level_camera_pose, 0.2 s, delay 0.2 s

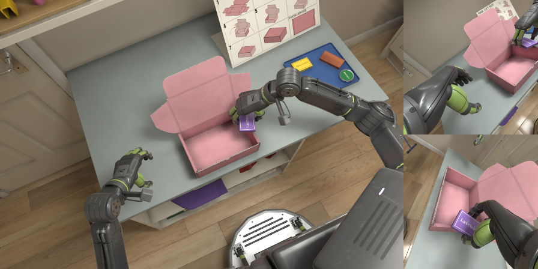R 71 912 424, 0 100 1, -100 0 -2, 50, tips 15 16 124, 24 81 125, 7 81 125, -10 43 56, -22 41 51. L -236 840 235, 24 96 15, 7 14 -99, 62, tips 15 -8 124, 21 -85 126, 4 -86 125, -12 -85 121, -27 -88 109. Base. Camera 1867, -8 92 38, 100 9 0
R518728356500600501400500498050t500500500i500500500m500500500r500500500l500500500 L441710309524596515507514401062t500500500i500500500m500500500r500500500l500500500 B500500500

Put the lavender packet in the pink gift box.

R504735346500600501400500493035t500512498i499494500m500493499l501499500
